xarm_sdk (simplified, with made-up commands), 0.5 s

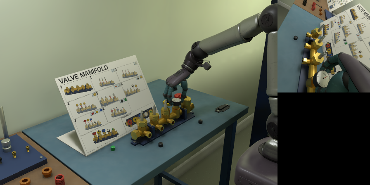R 501 20 102, -1 0 -100, 43 90 0, 36, tips 14 20 124, 24 71 125, 7 71 126, -10 42 56, -22 42 51. Base. Camera -216 966 632, 65 -65 -38, -71 -70 -1
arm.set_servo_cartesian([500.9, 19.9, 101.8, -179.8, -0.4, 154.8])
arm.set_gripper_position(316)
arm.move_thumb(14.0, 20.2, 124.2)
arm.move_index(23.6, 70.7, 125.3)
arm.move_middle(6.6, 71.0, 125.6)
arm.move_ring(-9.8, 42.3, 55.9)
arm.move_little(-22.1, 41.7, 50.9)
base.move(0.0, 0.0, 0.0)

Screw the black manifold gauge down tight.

arm.set_servo_cartesian([501.1, 19.2, 101.0, -180.1, 0.2, 104.2])
arm.set_gripper_position(187)
arm.move_thumb(18.1, 53.1, 113.4)
arm.move_index(21.6, 54.9, 121.4)
arm.move_middle(5.6, 54.7, 119.5)
arm.move_ring(-9.9, 42.4, 55.9)
arm.move_little(-21.8, 41.7, 50.9)
